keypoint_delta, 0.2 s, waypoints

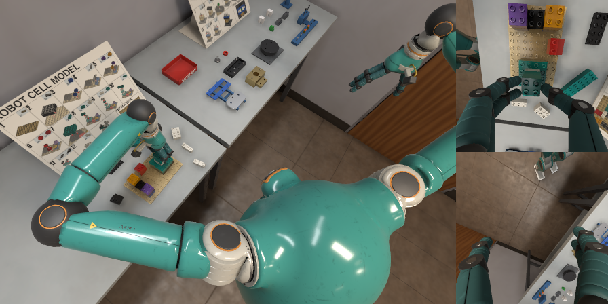R 541 531 511, 0 100 1, -100 0 8, 126, tips 0 -75 146, 12 74 147, -12 74 147. L -155 765 357, 4 100 -1, -85 4 53, 31, tips 0 23 145, 12 -25 147, -12 -25 147. Base. Camera 875, 11 89 44, 99 -12 0

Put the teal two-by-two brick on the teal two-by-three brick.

R499500500501500500501500500 L504483514481501511520499486t500516500i500487500m500487500 B500500500
